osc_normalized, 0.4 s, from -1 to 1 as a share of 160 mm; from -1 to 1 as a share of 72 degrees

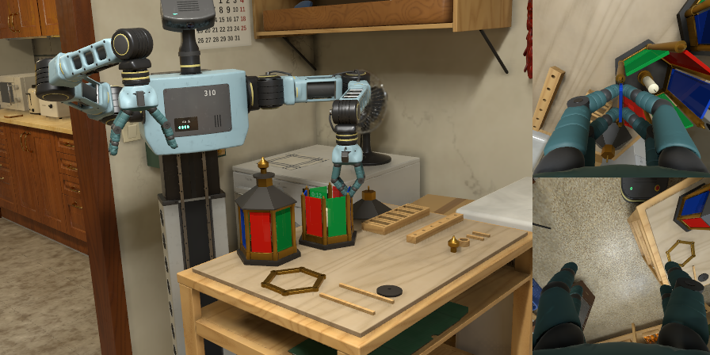R 524 -218 374, 0 0 -100, 0 100 0, 112, tips 19 -66 131, 19 66 131, -19 66 131, -19 -66 131. L 389 348 158, 0 1 -100, -51 -86 -1, 0, tips 19 7 130, 19 -8 131, -19 -8 131, -19 6 131. Base. Camera 1903 -381 616, -92 30 -24, 32 95 -6

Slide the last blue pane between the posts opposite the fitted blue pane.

[0.000, 0.000, 0.000, 0.000, 0.000, 0.000, -1.00, 0.000, 0.000, 0.000, 0.000, 0.000, 0.000, 0.000, 0.000, 0.000, 0.000, 0.000, 0.000, -0.001, -0.001, -0.053, 0.000, 0.000, 0.000, 1.00, 0.000, 0.000, 0.000, 0.000, 0.000, 0.000, 0.000, 0.000, 0.000, 0.000, 0.000, 0.000, 0.000, 0.000, 0.000]
